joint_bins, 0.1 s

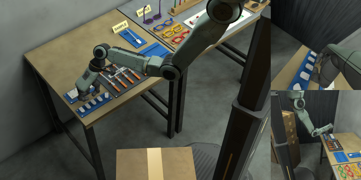R joints -15 20 75 30 -76 -59, 597 252 36, -1 -3 -100, 31 95 -4, 7, tips 22 38 129, 24 75 131, 8 52 89, -13 48 80. Torso joints 741. Base. Camera -288 944 1324, 43 -50 -75, -80 -60 -5

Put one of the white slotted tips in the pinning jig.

121 132 121 126 133 133 15 128 128 128 128 128 128 128 128 128 128 128 128 128 128 128 128
